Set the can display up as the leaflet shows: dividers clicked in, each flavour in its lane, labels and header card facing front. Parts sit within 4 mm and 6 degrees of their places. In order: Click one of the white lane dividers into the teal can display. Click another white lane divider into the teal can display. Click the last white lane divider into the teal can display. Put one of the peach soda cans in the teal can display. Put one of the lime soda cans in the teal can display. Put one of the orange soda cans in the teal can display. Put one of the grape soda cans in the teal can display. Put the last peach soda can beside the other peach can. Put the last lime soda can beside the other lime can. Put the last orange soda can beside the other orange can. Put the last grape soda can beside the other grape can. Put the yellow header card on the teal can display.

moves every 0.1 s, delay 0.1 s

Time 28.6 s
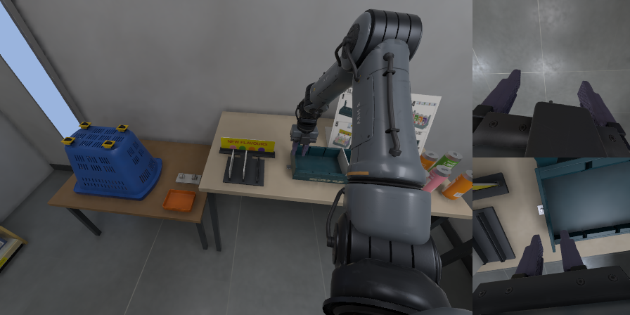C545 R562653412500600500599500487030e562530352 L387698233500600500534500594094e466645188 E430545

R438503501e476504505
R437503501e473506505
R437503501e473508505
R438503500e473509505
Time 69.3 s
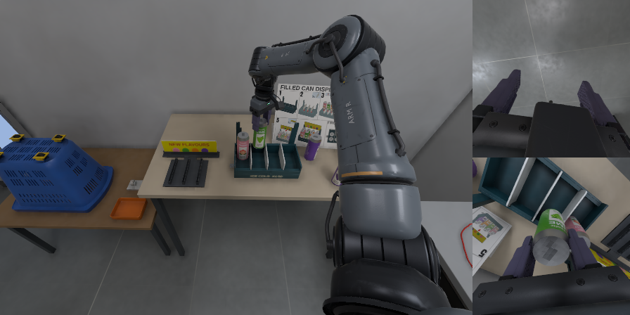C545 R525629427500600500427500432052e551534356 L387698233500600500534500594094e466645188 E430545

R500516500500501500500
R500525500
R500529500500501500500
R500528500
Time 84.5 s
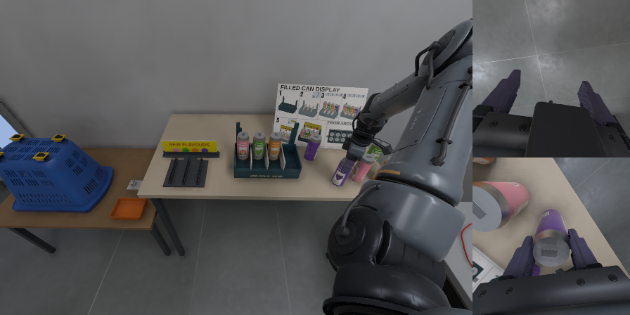C545 R611655395500600500450500413053e593532340 L387698233500600500534500594094e466645188 E430545

R498483502500499500490
R491472506500496500500
R482465511500492500500
R471469519500487500500
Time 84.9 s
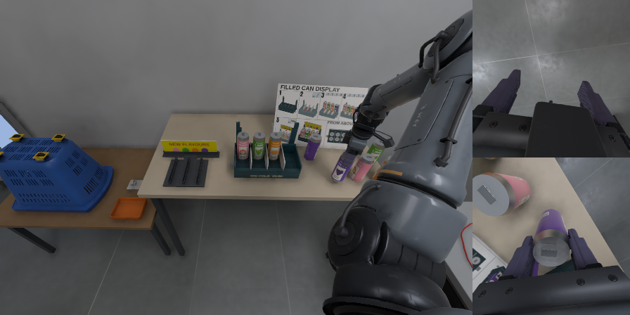C545 R608647397500600500454500411053e591528338 L387698233500600500534500594094e466645188 E430545

R462478524500483500500e475491509
R458483525500481500500e473495512
R458484526500480500500e474497511
R458484526500480500500e475499511
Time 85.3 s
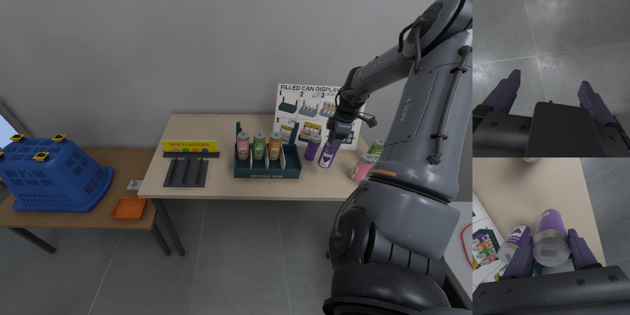C545 R592637407500600500479500402053e581523340 L387698233500600500534500594094e466645188 E430545

R458484526500481501500e475500511
R458484526500481501500
R458484526501481500500
R461485525501482500500
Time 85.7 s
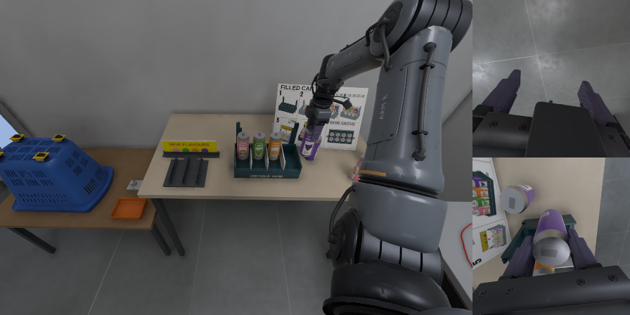C545 R573631418500600499508499400053e570523345 L387698233500600500534500594094e466645188 E430545

R466489521500484500500
R478499514500489500500
R489507507500495500500
R497507502
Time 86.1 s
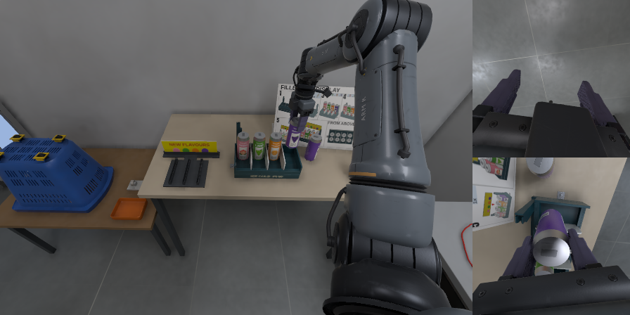C545 R561628426500600500528499404053e560525349 L387698233500600500534500594094e466645188 E430545

hold
hold
R500506501
R500515501
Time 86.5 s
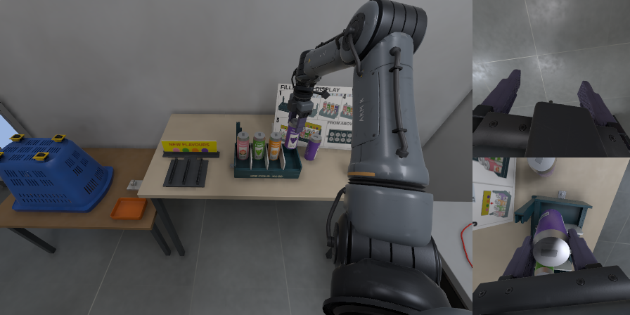C545 R560630426500600500529500404053e560527350 L387698233500600500534500594094e466645188 E430545

R500525500
R500529500
R501528500
R501523501
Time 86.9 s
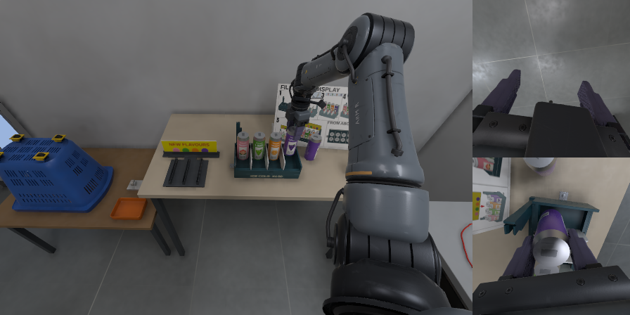C545 R560641426500600499529499404053e560532354 L387698233500600500534500594094e466645188 E430545

R500516501
R500510500500500500510
R500504500501500500509
R500501500
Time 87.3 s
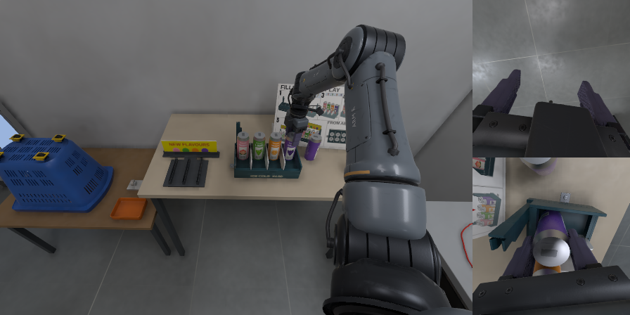C545 R560648426500600500529500404053e561537356 L387698233500600500534500594094e466645188 E430545

hold
hold
hold
hold
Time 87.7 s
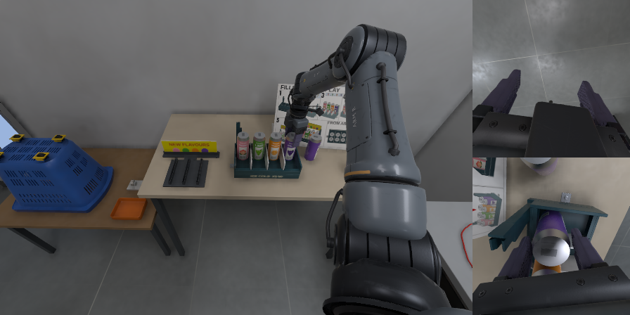C545 R560648426500600500529500404062e561537356 L387698233500600500534500594094e466645188 E430545

hold
R500492500
R500482500
R501468500
R505459499500500500507e497476487
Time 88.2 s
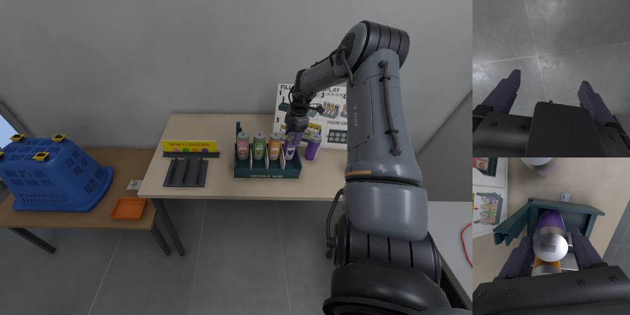C545 R560644426500600500529500404062e561534355 L387698233500600500534500594094e466645188 E430545

R523467493499501500500
R542484485
R554499480500501500500
R557506480500501500500
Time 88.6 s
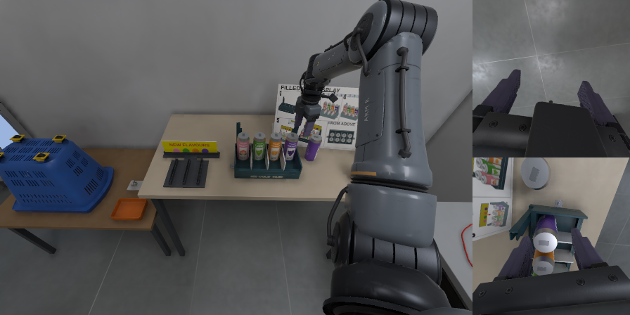C545 R570631423500600500528500404067e565526349 L387698233500600500534500594094e466645188 E430545

R557509480500501500500
R557509480500501500500
R558508480500501500500e520503494
R557508480500501500500
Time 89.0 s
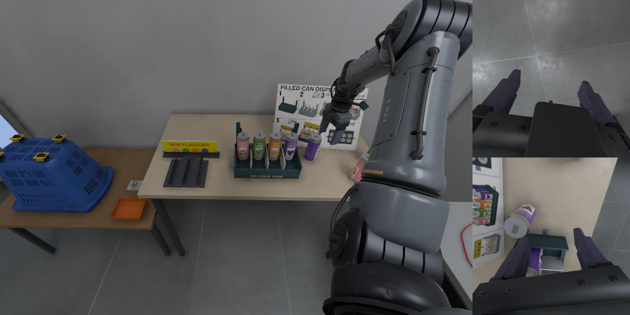C545 R595635414500600500526500404069e576525345 L387698233500600500534500594094e466645188 E430545

R557508480500501500500
R556509481500501500500
R551509482
R543509485500501499500
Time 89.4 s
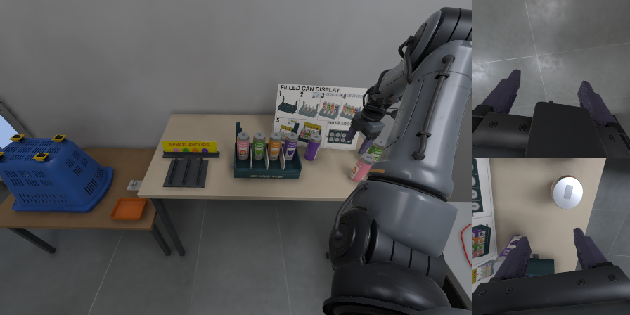C545 R620638405499600500525500403069e586529342 L387698233500600500534500594094e466645188 E430545

R527511491
R511513496
R503509499
hold
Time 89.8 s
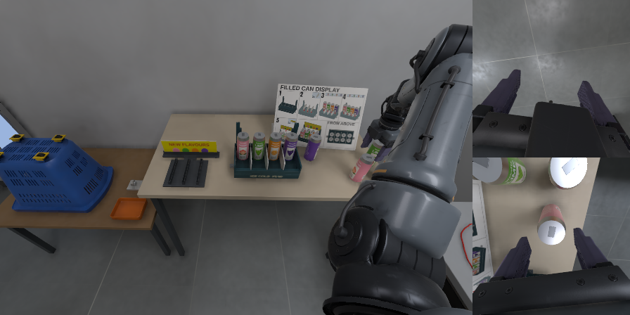C545 R633643401500600500524500403069e592534342 L387698233500600500534500594094e466645188 E430545

hold
hold
R499506500
R499513500
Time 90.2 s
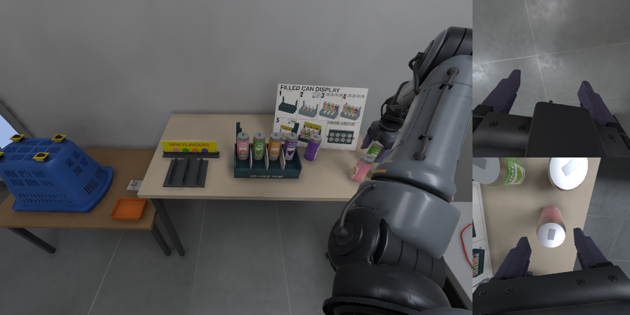C545 R633644401500600500524500403069e592534342 L387698233500600500534500594094e466645188 E430545

R499520500500501500500
R500524500
R500520500
R500513500
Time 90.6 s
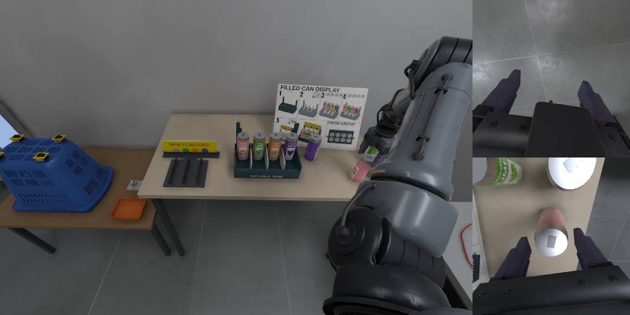C545 R633652401500600500523500403069e593539344 L387698233500600500534500594094e466645188 E430545

R500507500
hold
hold
R500499500500500500478
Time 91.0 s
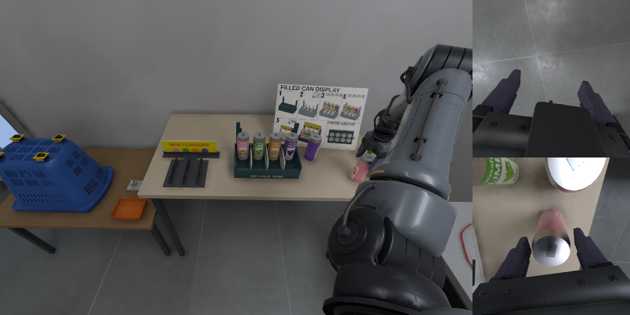C545 R633656401500600500523500403069e594541345 L387698233500600500534500594094e466645188 E430545

hold
R500500500
hold
hold
hold
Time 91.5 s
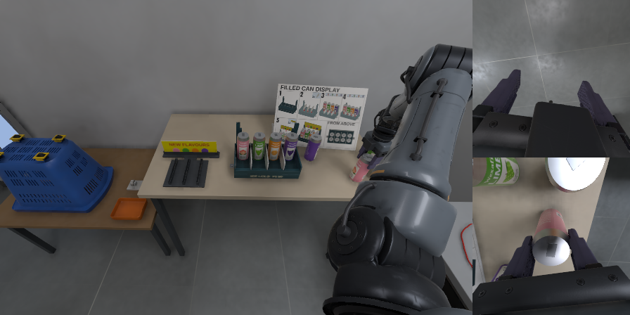C545 R633656401500600500523500403053e594541345 L387698233500600500534500594094e466645188 E430545

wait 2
R500492500500500500490
R499482500500499500500
R494469501500497500500
R486460502500495500500
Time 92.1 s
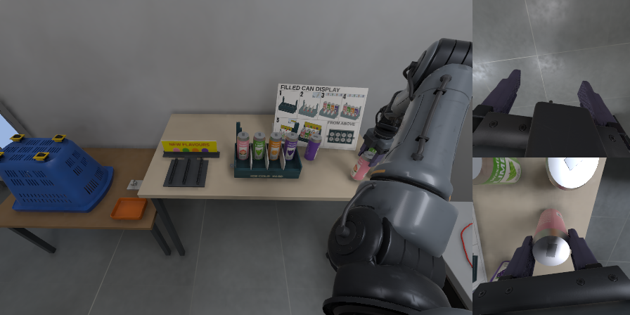C545 R632651401500600500524500403053e593539344 L387698233500600500534500594094e466645188 E430545

R473461503500490500500
R461469504500485501500
R453481504500482501500e470477499
R450488504500481500500e469482501
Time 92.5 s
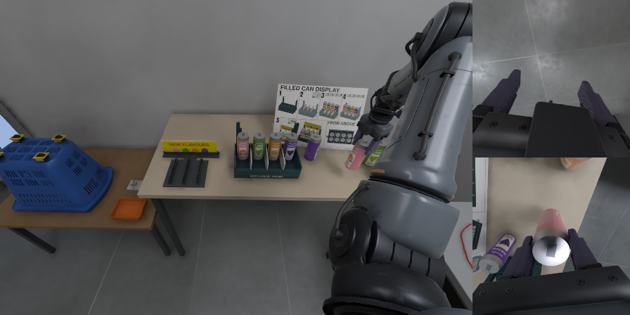C545 R619636402500600500541500409053e585526341 L387698233500600500534500594094e466645188 E430545

R448492504499481500500e471485501
R448493505500480500500
R448493505500480500500
R448493504500480501500
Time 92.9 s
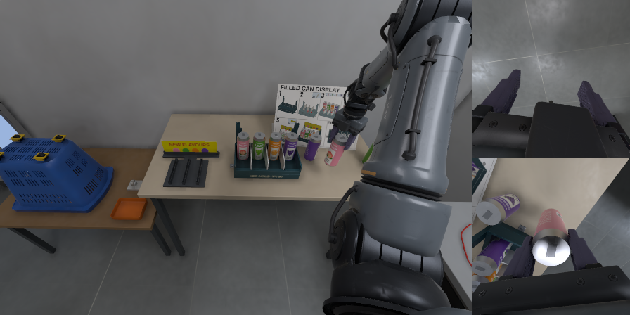C545 R596633404500600500567500425053e571519341 L387698233500600500534500594094e466645188 E430545

R448493504500480501500
R448493505500481500500
R448493505500481500500
R448493505500480500500e472496499
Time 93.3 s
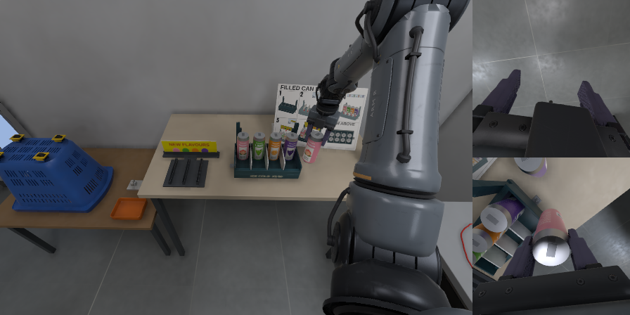C545 R573630406500600500586500448053e560515340 L387698233500600500534500594094e466645188 E430545

R448493504500480500500e471497499
R448493504500480500500e473498498
R448493505500480501500e480498498
R448493505500481501500e490500500
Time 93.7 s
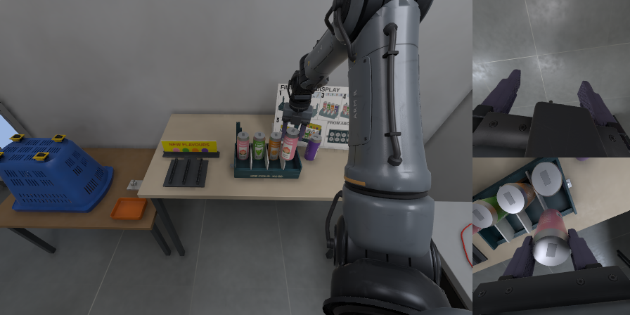C545 R550627408501600500597499477053e548513340 L387698233500600500534500594094e466645188 E430545

R448493505500481500500e496501501
R448493505500480500500e496504503
R448493504500480501500e494506505
R449494504500481501500e492508507
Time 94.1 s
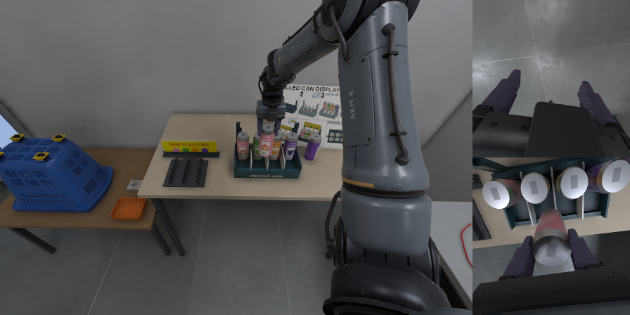C545 R527625410500600500600500507053e544514340 L387698233500600500534500594094e466645188 E430545

R454500504501483500500e490511510
R462508504501485500500e490514512
R477513502500491501500e496514512
R491514501e502512511
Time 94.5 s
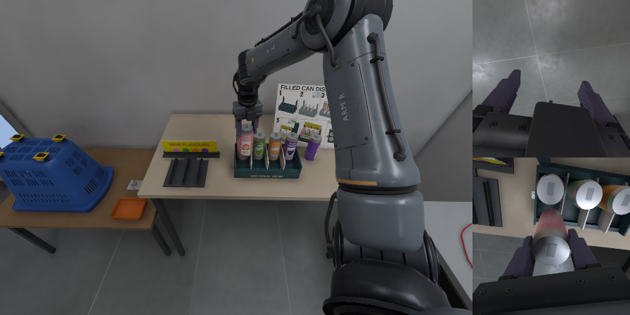C545 R508626411500600500595500531053e539518344 L387698233500600500534500594094e466645188 E430545

R499509501e503507507
R501502500500500500500e502502502
R500499500
hold
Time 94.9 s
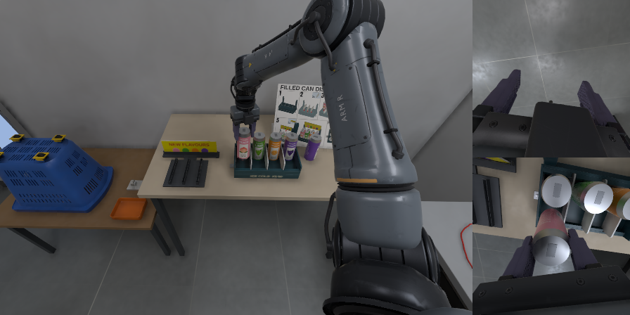C545 R507630411500600500595500532053e540522347 L387698233500600500534500594094e466645188 E430545

R500500501
R500507502
R500515502
R500523502
R500528503
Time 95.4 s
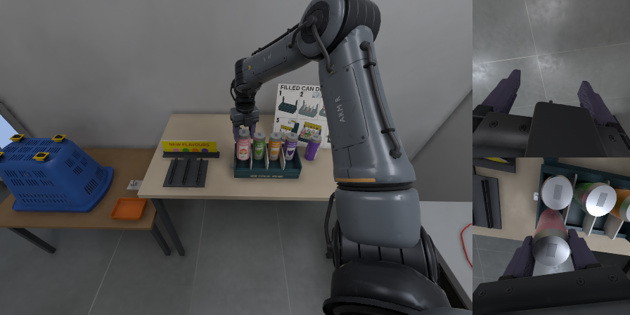C545 R507633412500600500595500532053e540524349 L387698233500600500534500594094e466645188 E430545

R500528502
R500523501
R499515501
R500510500500500500510
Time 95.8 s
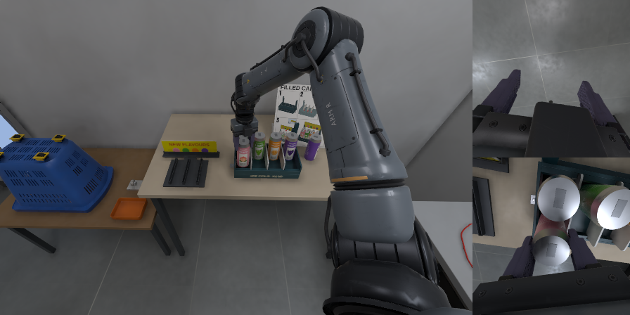C545 R507645412500600500595500532053e538531353 L387698233500600500534500594094e466645188 E430545

R500504500500500500509
R500501500
hold
hold
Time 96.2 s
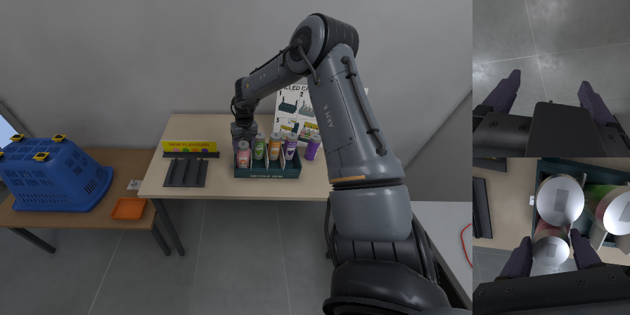C545 R507648412500600500595500532063e538533354 L387698233500600500534500594094e466645188 E430545

hold
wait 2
R500491500
R501481500500500500507
R506468501
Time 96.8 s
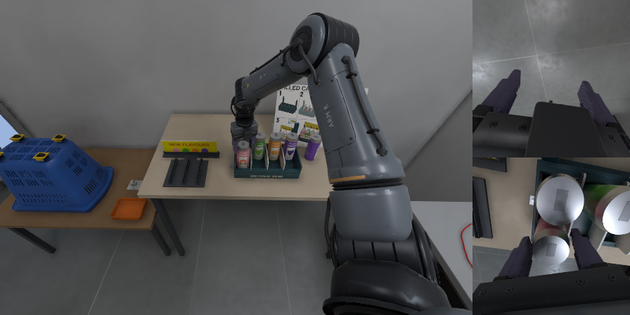C545 R507647412500600500595500532062e538532354 L387698233500600500534500594094e466645188 E430545

R515462501
R534472503
R554488504500501499500
R563497504
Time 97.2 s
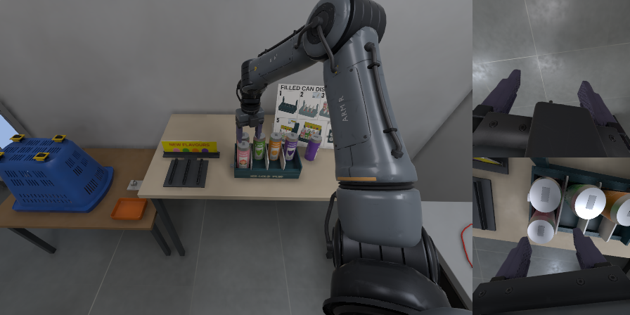C545 R515633413500600500595500532069e544523349 L387698233500600500534500594094e466645188 E430545

R563498505500501500500
R563498505500501500500
R563498505500502500500e521498496
R563498505
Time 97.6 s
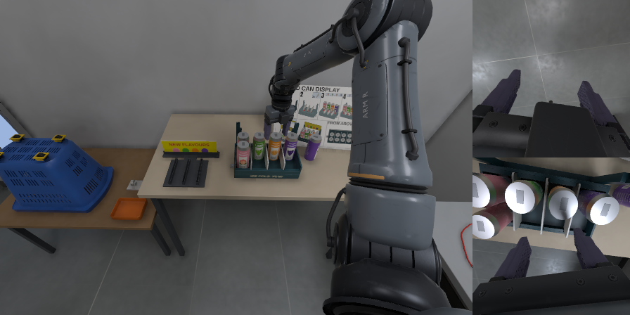C545 R543632415500600500595500531069e557521346 L387698233500600500534500594094e466645188 E430545

R563498505
R562499505500501499500
R562498506
R563498505500501500500
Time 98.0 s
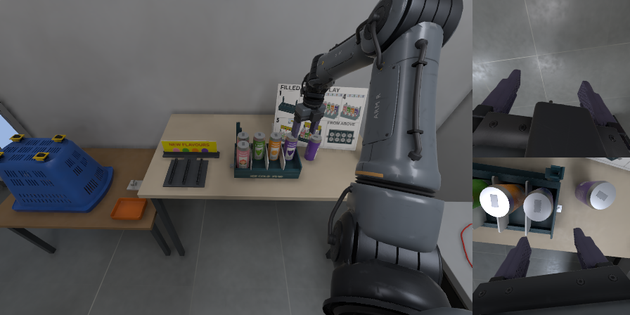C545 R570631417500600500596500529069e566522345 L387698233500600500534500594094e466645188 E430545

R563498505500501500500
R563498505500502500500
R562498505
R562498505
